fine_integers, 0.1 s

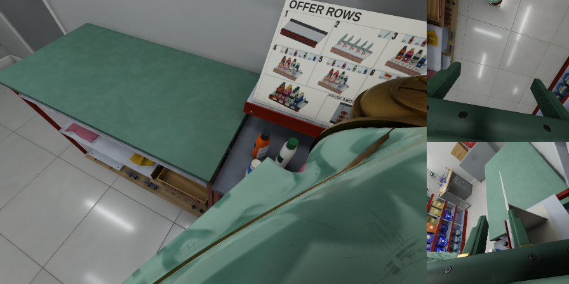R 226 -698 1296, 75 53 -39, 32 -81 -49, 32. L 324 379 1350, 1 1 -100, -43 90 0, 110. Base. Head -41 56. Camera 90 -47 1455, 42 -36 -83, -66 -75 0
22607,-69845,129613,-22058,-588,-12119,3202,32405,37861,135013,-6922,30559,62,11000,0,0,0,-7172,9860

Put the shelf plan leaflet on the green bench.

22493,-69183,127537,-22464,-886,-11369,3202,32444,37882,134991,-6923,30563,60,11000,15,11,2,-7170,9858
